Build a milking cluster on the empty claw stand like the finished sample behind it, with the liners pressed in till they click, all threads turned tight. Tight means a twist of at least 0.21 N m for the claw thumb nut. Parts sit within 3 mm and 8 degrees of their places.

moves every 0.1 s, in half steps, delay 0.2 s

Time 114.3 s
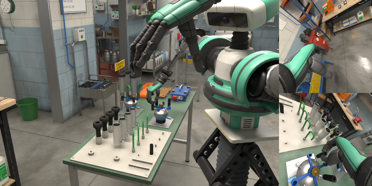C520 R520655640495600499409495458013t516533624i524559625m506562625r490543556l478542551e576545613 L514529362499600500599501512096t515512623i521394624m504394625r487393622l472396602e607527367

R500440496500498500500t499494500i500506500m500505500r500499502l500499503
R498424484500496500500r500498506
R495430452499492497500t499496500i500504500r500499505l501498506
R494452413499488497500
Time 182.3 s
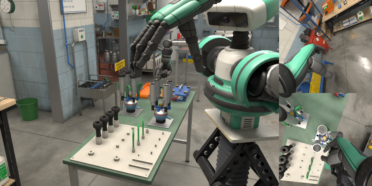C520 R527613635450571450542570557005t515532625i515562626m506544574r490540566l478539559e617556608 L514529362499600500599501512096t515512623i521394624m504394625r487393622l472396602e608527367

R455584400491516511500e488512507
R461602413492514509500e475510513
R465610425495514508500e460510517
R470622433496512507500e448514521
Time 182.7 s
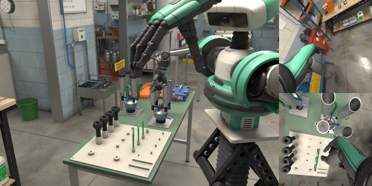C520 R516626613439564452543577548005t515532625i515562626m506544574r490540566l478539559e617558608 L514529362499600500599501512096t515512623i521394624m504394625r487393622l472396602e607527367

R471618441496510507500e440512523
R480606454497508505500e432514520
R487588465500508504500e440514516
R494552480
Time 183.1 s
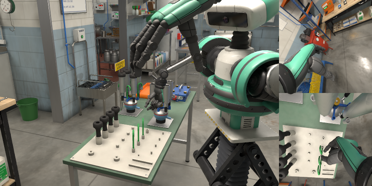C520 R510651600433559455542580542005t515532625i515562626m506544574r490540566l478539559e607560612 L514529362499600500599501512096t515512623i521394624m504394625r487393622l472396602e608527367

R498518492499502502500
hold
hold
R498510496t500498500i500501500
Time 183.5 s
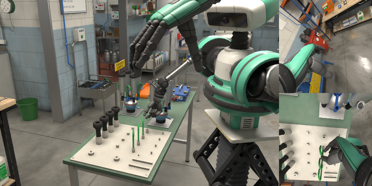C520 R508660596430557457542581540005t515532625i515562626m506544574r490540566l478539559e599562614 L514529362499600500599501512096t515512623i521394624m504394625r487393622l472396602e607527367

R492520490502500501500i500502500
R487522487
R484516487
R485512490
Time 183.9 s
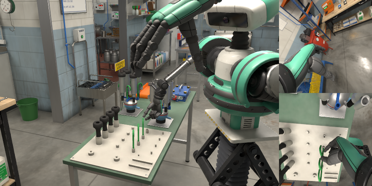C520 R507662595430557457542581540008t515531625i515563626m506544574r490540566l478539559e596562614 L514529362499600500599501512096t515512623i521394624m504394625r487393622l472396602e607527367

R490508493
R495504497
hold
hold
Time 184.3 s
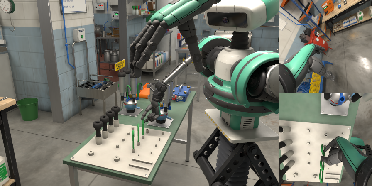C520 R504665593430557457542581540008t515531625i515563626m506544574r490540566l478539559e591563615 L514529362499600500599501512096t515512623i521394624m504394625r487393622l472396602e607527367

hold
Rt500508499i501494500
hold
Ri501494500
Rt500499500i500494500
Rt500499500
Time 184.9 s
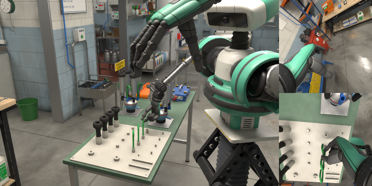C520 R504665593430557457542581540001t515535625i516559626m506544574r490540566l478539559e591563615 L514529362499600500599501512096t515512623i521394624m504394625r487393622l472396602e607527367

Rt500505498i500495498m500500499r500500499l501500499
R500490500t501508498i501497498m500500497r500500498l501501498
R500474500t501509498i501496498r500500497l501500497
R500472500m500500497l500500498
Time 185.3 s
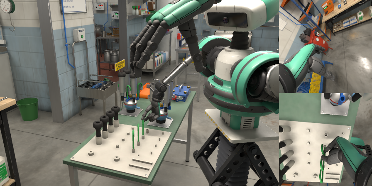C520 R504665593430557457542581540000t515534625i516555626m506544574r490540565l479539559e591563615 L514529362499600500599501512096t515512623i521394624m504394625r487393622l472396602e607527367

R500484500t500506499i501493498m500500497r500501498l500500498
R500496500
hold
hold
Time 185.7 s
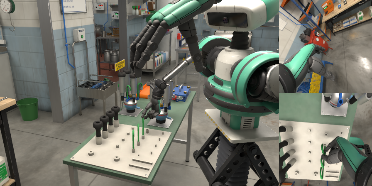C520 R504660593430557457542581541000t515537624i516557626m506544570r491540562l479539556e594562615 L514529362499600500599501512096t515512623i521394624m504394625r487393622l472396602e607527367

R499472502499492502500
R499446502500478500500m500500499r499500499l500501499
R498436503500456500500e529500495
R495442504500434500500e516508498
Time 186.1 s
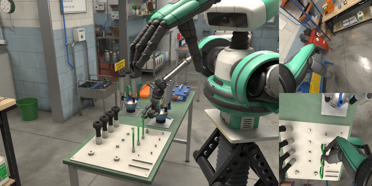C520 R504659593431557456541582541000t515537625i516557626m506544569r491541562l479539556e595562614 L514529362499600500599501512096t515512623i521394624m504394625r487393622l472396602e607527367

R492458505500422500500
R494478506500418500500
R496490509500418500500
R499494513499418502500
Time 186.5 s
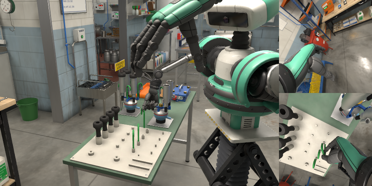C520 R505647593455558432521581555000t514537625i516556626m506544568r490541561l478540555e598562614 L514529362499600500599501512096t515512623i521394624m504394625r487393622l472396602e608527367

R504492517501420503500
R508490522502420501500
R510488528502420501500
R513486532500418500500
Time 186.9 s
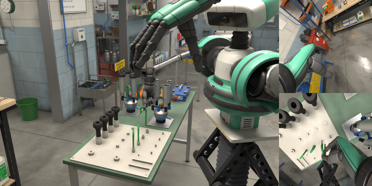C520 R506645595499558418486581557000t514537625i516556626m506544568r490541561l478540555e589563615 L514529362499600500599501512096t515512623i521394624m504394625r487393622l472396602e608527367

R515482531499418502500
R515480531499420502500
R519480534500420500500
R520480532500418500500
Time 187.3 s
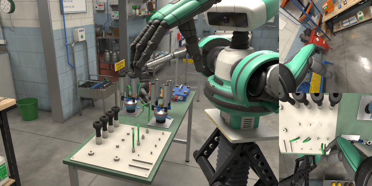C520 R511642602544558431456580540000t514537625i516556626m506544568r490541561l478540555e579562615 L514529362499600500599501512096t515512623i521394624m504394625r487393622l472396602e608527367

R522482529499418502500
R520484527499420502500t502506498i500494498
R521484526499420502500
R523484524497420501500
